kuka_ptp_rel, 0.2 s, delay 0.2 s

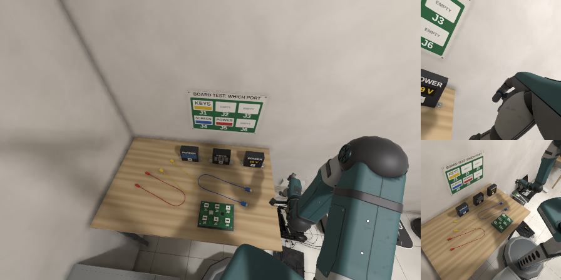R joints -17 53 136 -72 16, 504 157 185, 39 29 -88, 91 4 41, 42, tips 15 4 124, 16 79 111, 6 43 75. Torso joints 865. Base. Head 38 51. Camera 0 220 962, 50 39 -77, 61 -79 0

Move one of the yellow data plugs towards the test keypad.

PTP_REL {A1 -5.27, A2 -0.41, A3 -4.16, A4 5.34, A5 4.75}
GRIP(20.4)
SET_thumb({thumb_x 1.4, thumb_y 7.0, thumb_z -1.8})
